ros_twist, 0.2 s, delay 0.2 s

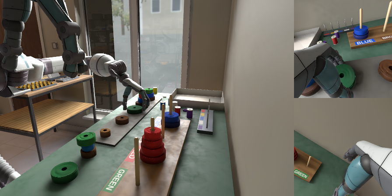R 784 -230 1214, 0 0 -100, 100 0 0, 119, tips 21 -14 152, 30 130 154, 6 130 155. L 649 455 887, 6 -32 -94, -98 -21 0, 85, tips 22 -3 153, 30 -108 155, 6 -109 154. Base. Camera 1054 -468 1246, -32 90 -29, 94 33 -1

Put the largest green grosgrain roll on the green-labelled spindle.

right_twist: {linear: {x: 0.000, y: 0.000, z: 0.000}, angular: {x: 0.00, y: 0.00, z: 0.00}}
right_gripper: {position: 0.119}
right_thumb: {thumb_x: 0.000, thumb_y: 0.000, thumb_z: 0.000}
right_index: {index_x: 0.000, index_y: 0.000, index_z: 0.000}
right_middle: {middle_x: 0.000, middle_y: 0.000, middle_z: 0.000}
left_twist: {linear: {x: 0.008, y: -0.024, z: 0.062}, angular: {x: 0.00, y: 0.00, z: 0.00}}
left_gripper: {position: 0.066}
left_thumb: {thumb_x: 0.000, thumb_y: -0.016, thumb_z: 0.000}
left_index: {index_x: 0.000, index_y: 0.025, index_z: 0.000}
left_middle: {middle_x: 0.002, middle_y: 0.012, middle_z: -0.001}
cmd_vel: {linear: {x: 0.000, y: 0.000}, angular: {z: 0.00}}
